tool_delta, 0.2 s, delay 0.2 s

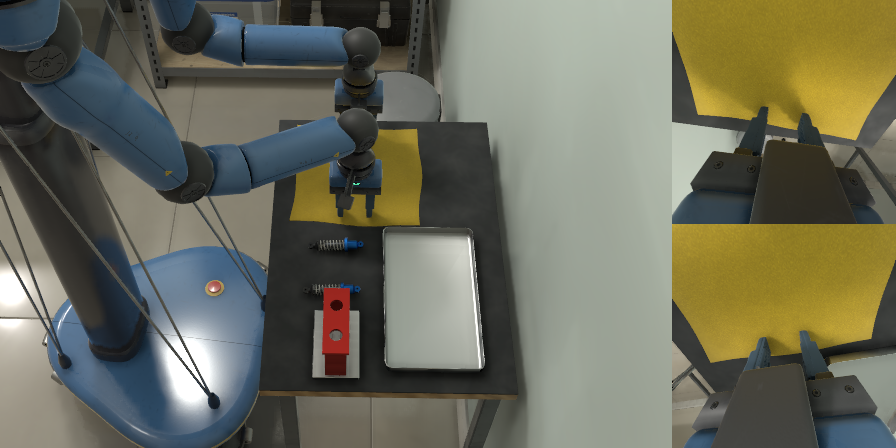R 36 1315 983, 0 100 0, 100 0 -3, 44. L 45 1314 1187, 0 100 0, -100 0 3, 44. Base. Camera 1335, 0 81 58, 100 0 0

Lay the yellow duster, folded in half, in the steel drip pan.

R500500508 L501500508500500500500 B500500500
